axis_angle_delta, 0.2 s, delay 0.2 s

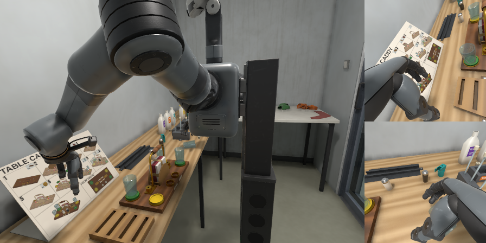R 288 -394 133, 13 56 -82, 87 -46 -18, 70, tips 17 3 124, 27 90 125, 6 90 124, -16 90 121. L 439 348 229, -1 0 -100, -71 71 0, 72, tips 17 -2 123, 28 -90 125, 6 -91 124, -13 -40 66. Base. Camera -45 722 545, 30 -91 -27, -95 -29 -6

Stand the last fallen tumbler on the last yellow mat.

right position: 0.3 -2.9 -1.6; rotation: -0.46 0.08 -0.89 15.5; gripper: 7.0; thumb: 0.0 0.0 0.0; index: 0.0 0.0 0.0; ring: 0.0 0.0 0.0
left position: 0.0 0.0 0.0; gripper: 7.3; thumb: 0.0 0.1 0.0; index: 0.0 0.0 0.0; middle: 0.0 -0.1 0.0; ring: 0.0 0.0 0.0
